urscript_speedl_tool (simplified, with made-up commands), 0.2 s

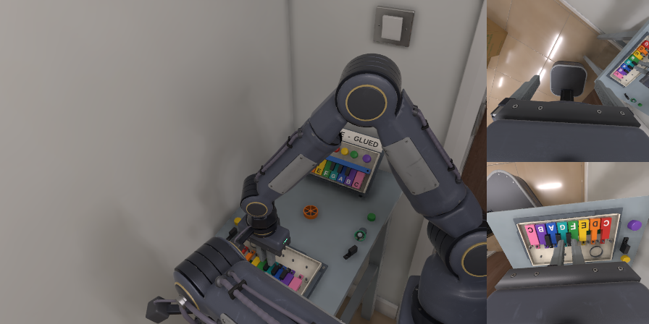R -43 844 569, 0 100 0, -82 0 58, 13. L -86 637 261, 0 100 0, 14 0 99, 110. Base. Camera 901, -8 68 73, 99 12 0

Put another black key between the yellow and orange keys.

right: speedl(in_tool([-0.095, -0.096, -0.023, 0.00, -0.01, 0.22]), a=5)
right: rq_move(224)
left: speedl(in_tool([0.000, 0.000, 0.000, 0.00, 0.00, 0.00]), a=5)
left: rq_move(0)
set_base([0.000, 0.000, 0.00])
